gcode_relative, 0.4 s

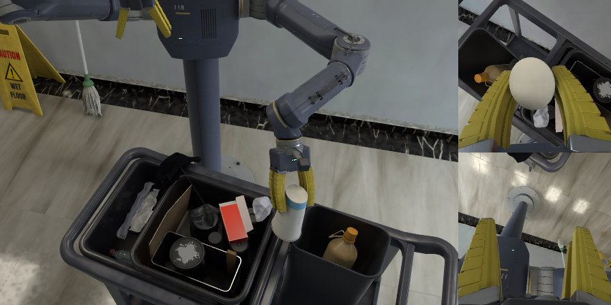R 334 -148 1345, 0 0 -100, 0 -100 0, 110. L 832 246 1165, 61 7 -79, 27 -96 11, 56. Camera 1398 59 2085, -63 3 -78, 4 100 0

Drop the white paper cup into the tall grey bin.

T2 G91 G1 X-8.8 Y87.2 Z-8.0 A-1.5 B-2.1 C3.5 S54.0
